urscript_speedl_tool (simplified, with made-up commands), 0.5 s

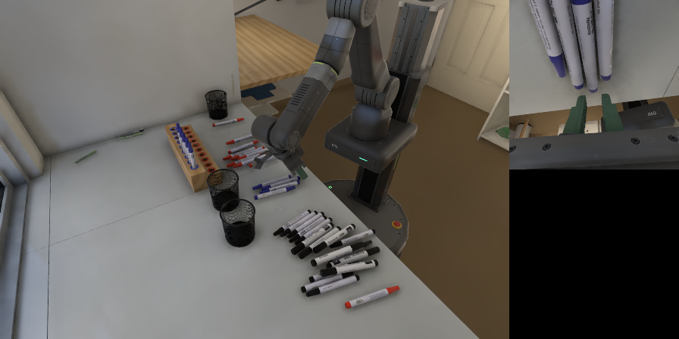R 122 655 737, 47 87 18, -36 0 93, 20. Base. Camera 1503, -3 65 76, 100 4 0

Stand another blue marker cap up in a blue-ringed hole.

speedl(in_tool([0.025, 0.001, 0.008, 0.00, 0.00, 0.00]), a=5)
rq_move(208)
set_base([0.000, 0.000, 0.000])
